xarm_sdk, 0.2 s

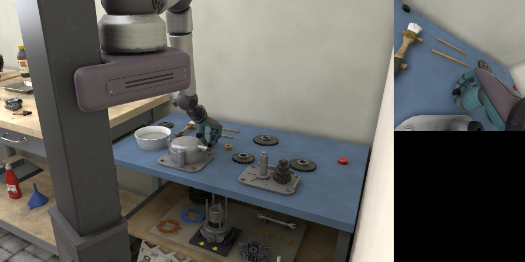R 506 254 19, 0 0 -100, 100 0 0, 13, tips 16 35 123, 23 63 125, 6 62 125, -10 40 63, -21 39 57. Base. Camera -314 -638 572, 60 70 -38, 76 -65 -1
arm.set_servo_cartesian([506.5, 254.2, 18.6, 179.9, -0.1, 89.9])
arm.set_gripper_position(114)
arm.move_thumb(15.6, 34.5, 123.2)
arm.move_index(23.2, 62.9, 124.8)
arm.move_middle(5.5, 61.7, 124.6)
arm.move_ring(-9.8, 40.0, 63.4)
arm.move_little(-20.9, 39.4, 57.2)
base.move(0.0, 0.0, 0.0)

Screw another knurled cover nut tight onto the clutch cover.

arm.set_servo_cartesian([506.8, 254.3, 40.0, 179.9, -0.1, 90.9])
arm.set_gripper_position(0)
arm.move_thumb(19.6, 69.1, 105.3)
arm.move_index(20.7, 43.2, 117.1)
arm.move_middle(4.7, 43.0, 115.7)
arm.move_ring(-9.9, 40.3, 61.1)
arm.move_little(-20.4, 39.4, 55.2)
base.move(0.1, 0.0, 0.0)
